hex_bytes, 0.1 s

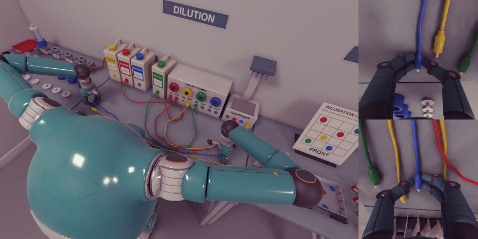R 279 766 417, 14 99 1, 17 -3 98, 13, tips 0 -16 146, 12 15 147, -12 14 147. L -449 765 745, -8 99 11, -53 5 -85, 13, tips 0 16 146, 12 -15 147, -12 -14 147. Base. Camera 784, 6 76 64, 100 -8 0

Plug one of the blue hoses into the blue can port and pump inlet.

800800800800800800FFF80080E7F6800800800800800800800800800800800800FFF8007CD7E28008227E98008247E9800800800
